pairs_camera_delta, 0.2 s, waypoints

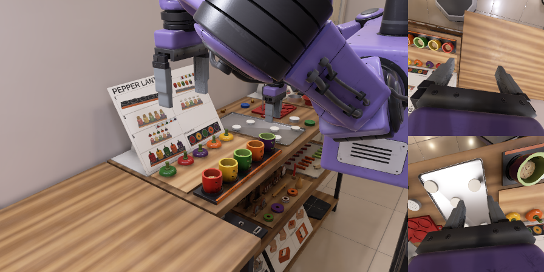R 261 -73 1223, 1 91 41, -63 33 -71, 50. L -39 -83 634, 2 91 42, -62 34 -70, 94. Base. Camera 1341, -2 -91 -42

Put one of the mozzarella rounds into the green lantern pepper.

R: position x=+23 y=-8 z=+66 rotation rx=+0.4 ry=+0.2 rz=-0.3 | L: position x=+0 y=+0 z=+0 | base forward=+0 left=+0 turn_left=+0.0
